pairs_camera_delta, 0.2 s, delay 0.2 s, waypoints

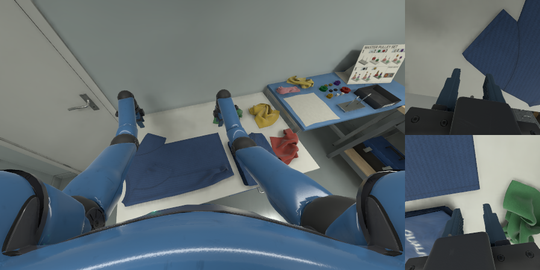R 114 -85 911, 0 54 84, -26 -81 52, 36. L -407 -79 906, 0 54 84, 26 81 -52, 40. Base. Head 0 57. Camera 1681, 0 -54 -84

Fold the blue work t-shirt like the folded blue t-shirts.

R: position x=+0 y=+2 z=+4 rotation rx=+0.1 ry=+0.3 rz=+0.5 | L: position x=+0 y=+2 z=+3 | base forward=+0 left=+0 turn_left=+0.0 | head pan=+0.2 tilt=+0.0
